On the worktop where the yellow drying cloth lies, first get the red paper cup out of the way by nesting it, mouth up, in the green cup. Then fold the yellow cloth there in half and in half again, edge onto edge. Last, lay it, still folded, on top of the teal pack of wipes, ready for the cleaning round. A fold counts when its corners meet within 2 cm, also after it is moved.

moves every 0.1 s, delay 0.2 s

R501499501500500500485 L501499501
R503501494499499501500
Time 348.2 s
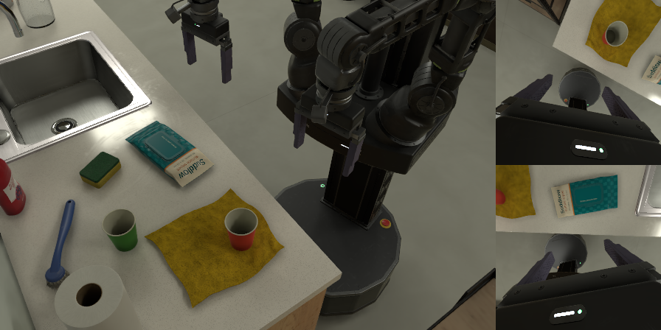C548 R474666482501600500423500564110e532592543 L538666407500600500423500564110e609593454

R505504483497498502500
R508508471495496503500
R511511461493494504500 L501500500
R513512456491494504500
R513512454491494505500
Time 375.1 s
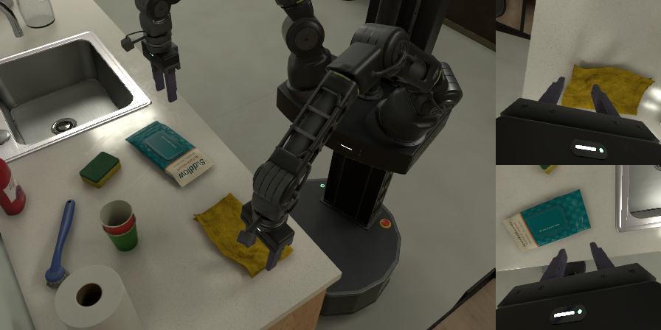C548 R442695495499600499436500576052e507599545 L506716379492600505436491576060e563619437

L501506500501500499500
L502514500
L502519500501500499500
L502519500501500499500
L502515500501500499500
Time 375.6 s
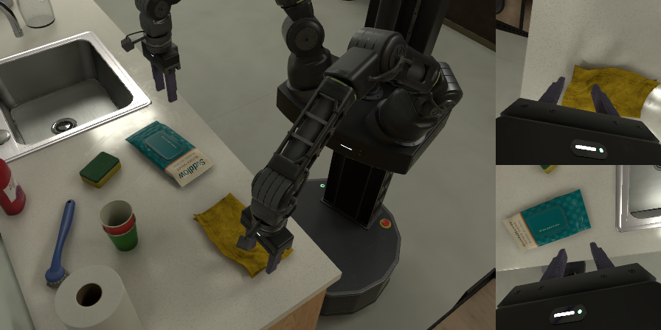C548 R442695495499600500435499576052e507599545 L507719379493600505436491576060e562621436

L501509500500500500488
L500503501500500500500
L499502502500500500476
R501500500 L498503504
L496503506501501501464
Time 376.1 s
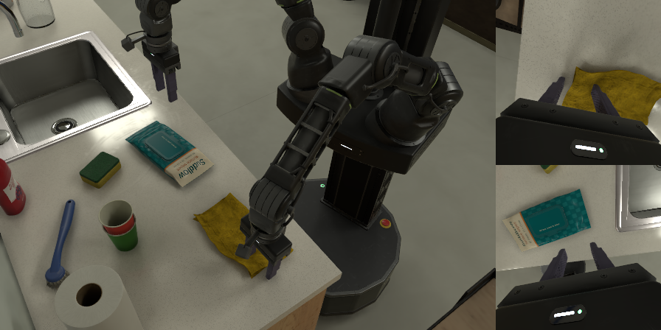C548 R442695495499600500435499576052e507599545 L507726379495600506435492576060e560625435

L495502508501501501500
L496502508501500501490
L497502506501500501490
L498503505500500500490
L497503506500500500490
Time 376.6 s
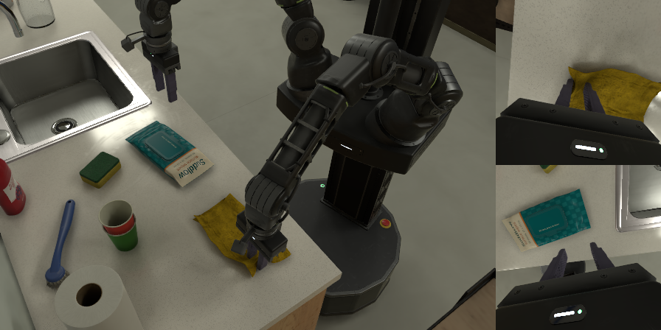C548 R442695495499600500435500576052e506599545 L505726382494600506436491576024e560625436

L497503507500500500490
L498503505500500500491
L498504505501500500492
L499504504501500500494
hold
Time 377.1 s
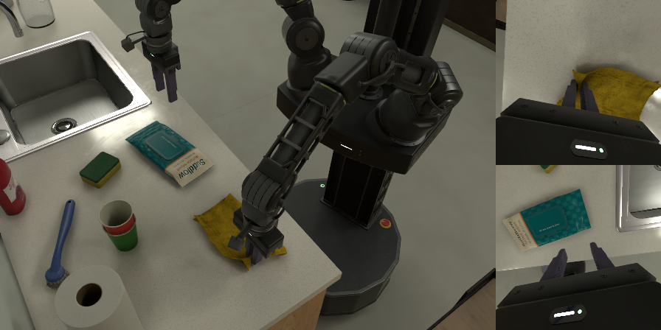C548 R442695495499600500435499576052e506599544 L503726384494600506435491576009e559624437

hold
hold
L500498502498501499500
L499490504497500498490
L497482506494500498500
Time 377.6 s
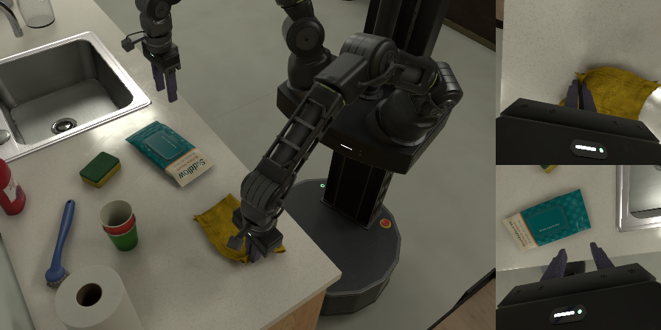C548 R442695495499600500435499576052e506599544 L502726384494600507435491576005e559625437

L495476509491500498500
L492474512488499496500
L490475515486499495500
L487478517485499496500e490498541
L486481519485499496500
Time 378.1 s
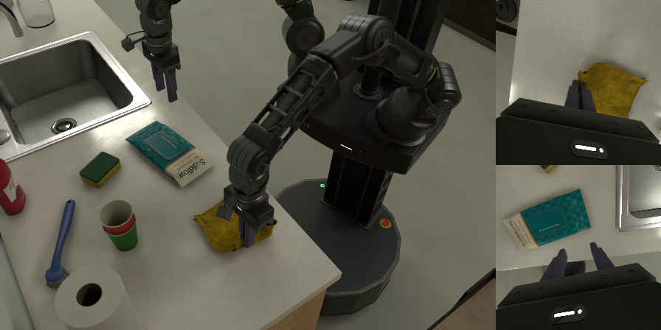C548 R442695495499600500435499576052e507599545 L499715389500600491435507576004e558620447

L486486520484498496500
L485490520485497497500
L487493517487498498500
L491494512490499498500
L496497507
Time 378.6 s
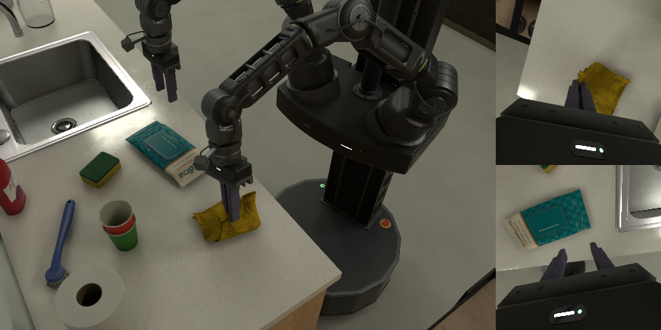C548 R442695495499600500435499576052e506599545 L490707399507593464434532568004e553621469

L500499502
L501499500500500500500
hold
hold
L499504504497499501500
